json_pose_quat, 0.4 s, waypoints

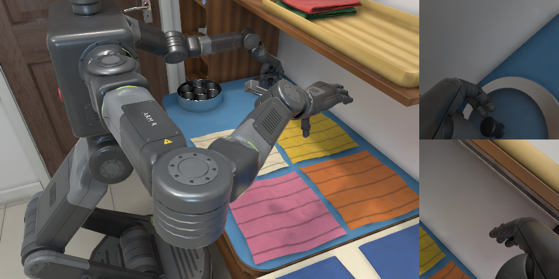R 479 -280 1022, 47 17 -86, 81 29 50, 96, tips 15 -12 123, 21 106 124, 4 106 125, -13 107 122, -28 104 102. L 679 303 794, 0 0 -100, -100 8 0, 46, tips 15 -16 124, 24 -77 125, 7 -77 125, -10 -40 66, -21 -39 60. Base. Camera 6 -822 1470, 26 75 -61, 94 -35 -3
{"right": {"position": [0.479, -0.280, 1.022], "rotation": [0.150, 0.555, 0.790, 0.213], "gripper": 0.096, "thumb": [0.015, -0.012, 0.123], "index": [0.021, 0.106, 0.124], "middle": [0.004, 0.106, 0.125], "ring": [-0.013, 0.107, 0.122], "little": [-0.028, 0.104, 0.102]}, "left": {"position": [0.679, 0.303, 0.794], "rotation": [0.001, -0.677, 0.736, 0.002], "gripper": 0.046, "thumb": [0.015, -0.016, 0.124], "index": [0.024, -0.077, 0.125], "middle": [0.007, -0.077, 0.125], "ring": [-0.010, -0.040, 0.066], "little": [-0.021, -0.039, 0.060]}, "base": [0.000, 0.000, 0.000]}

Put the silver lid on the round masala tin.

{"left": {"position": [0.679, 0.303, 0.795], "gripper": 0.032, "thumb": [0.015, -0.024, 0.124], "index": [0.024, -0.069, 0.125], "middle": [0.007, -0.069, 0.125]}}
